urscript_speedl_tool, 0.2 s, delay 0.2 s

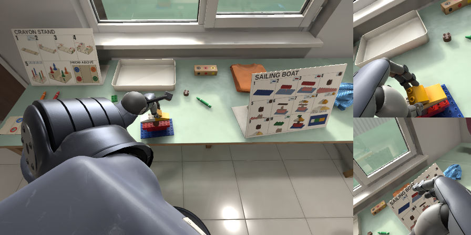R 369 219 190, -53 53 66, 77 -3 64, 96, tips 15 -12 123, 21 106 124, 4 106 125, -13 107 122, -28 104 102. L -85 571 436, 22 98 3, 15 -1 -99, 26, tips 15 -28 124, 24 -68 125, 6 -69 125, -10 -43 56, -22 -42 51. Base. Head 49 54. Camera 1454, 0 81 58, 100 0 0

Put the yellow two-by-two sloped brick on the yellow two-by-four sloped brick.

speedl(in_tool([0.000, 0.000, 0.000, 0.00, 0.00, 0.00]), a=5) # right
rq_move(0) # right
set_thumb([0.000, 0.000, 0.000]) # right
set_index([0.000, 0.000, 0.000]) # right
set_middle([0.000, 0.000, 0.000]) # right
set_ring([0.000, 0.000, 0.000]) # right
set_little([0.000, 0.000, 0.000]) # right
speedl(in_tool([-0.014, 0.005, 0.041, 0.00, 0.00, 0.00]), a=5) # left
rq_move(226) # left
set_thumb([0.000, 0.000, 0.000]) # left
set_index([0.000, 0.000, 0.000]) # left
set_middle([0.000, 0.000, 0.000]) # left
set_ring([0.000, 0.000, 0.000]) # left
set_little([0.000, 0.000, 0.000]) # left
set_base([0.000, 0.000, 0.00])
set_head([0.00, 0.00])
